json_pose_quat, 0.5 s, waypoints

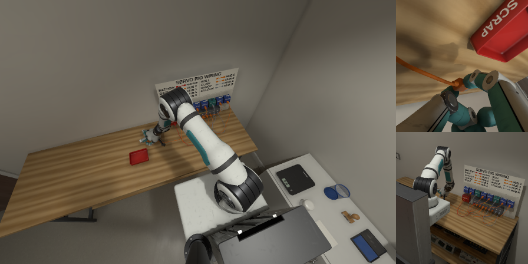R 626 358 72, 20 63 -75, 22 72 66, 35, tips 0 28 100, 13 -2 146, 16 19 107, -16 18 107, -13 -2 146. Camera 12 166 949, 53 -19 -83, -33 -95 0
{"arm": {"position": [0.626, 0.358, 0.072], "rotation": [0.057, 0.142, 0.925, 0.349], "gripper": 0.035, "thumb": [0.000, 0.028, 0.100], "index": [0.013, -0.002, 0.146], "middle": [0.016, 0.019, 0.107], "ring": [-0.016, 0.018, 0.107], "little": [-0.013, -0.002, 0.146]}}

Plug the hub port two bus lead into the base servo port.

{"arm": {"position": [0.640, 0.277, 0.164], "rotation": [0.134, 0.362, 0.863, 0.326], "index": [0.002, -0.001, 0.140], "middle": [0.016, 0.020, 0.107], "ring": [-0.015, 0.019, 0.107], "little": [-0.002, -0.001, 0.140]}}
